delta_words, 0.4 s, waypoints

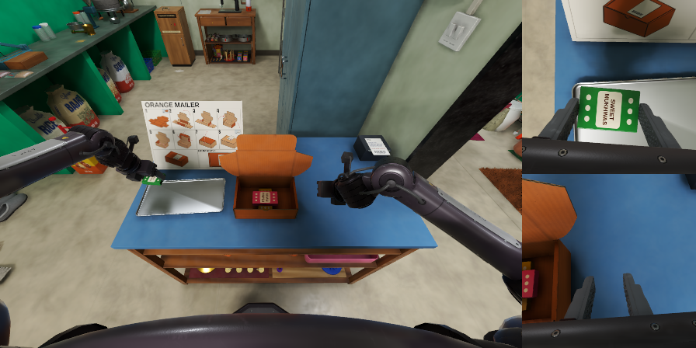R 227 528 377, 3 80 60, 100 -2 -2, 35. L -433 589 476, 2 94 34, 100 0 -8, 74. Base. Head 0 50. Camera 1478, 0 77 64, 100 0 0

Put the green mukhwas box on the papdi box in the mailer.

R right 0 tipaway 0 L right 71 up 27 near 27 tipaway 0 close 2 B500500500
